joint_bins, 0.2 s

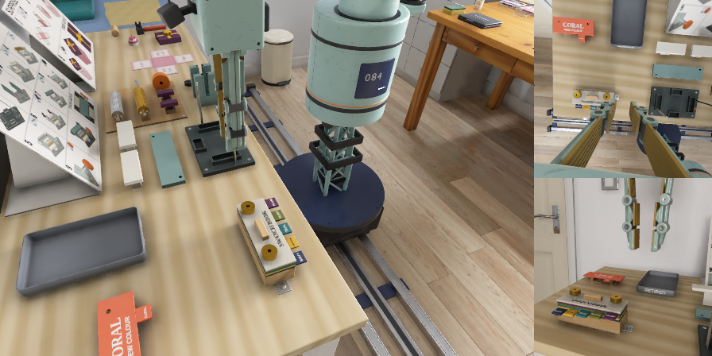R joints 53 35 112 -1 33 42, 448 -561 206, -1 0 -100, -100 7 1, 34. Torso joints 157. Camera 933 -697 552, -68 28 -68, 38 93 1

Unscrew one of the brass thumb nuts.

123 138 124 127 123 190 49 128
